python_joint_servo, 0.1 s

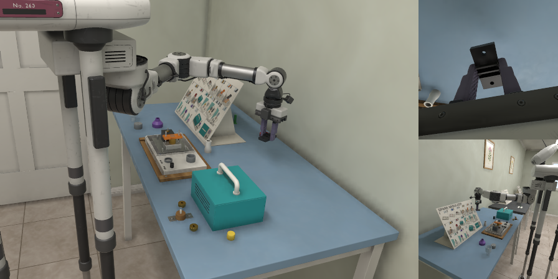R joints -43 93 90 94 88 90 114, 781 -43 953, 1 1 -100, 25 -97 0, 33. Torso joints 677. Base. Camera -107 -986 1490, 50 76 -41, 85 -52 7
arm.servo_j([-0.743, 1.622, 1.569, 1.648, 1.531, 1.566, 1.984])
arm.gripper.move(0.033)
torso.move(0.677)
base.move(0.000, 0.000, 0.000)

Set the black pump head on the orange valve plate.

arm.servo_j([-0.875, 1.650, 1.527, 1.814, 1.488, 1.596, 2.060])
arm.gripper.move(0.000)
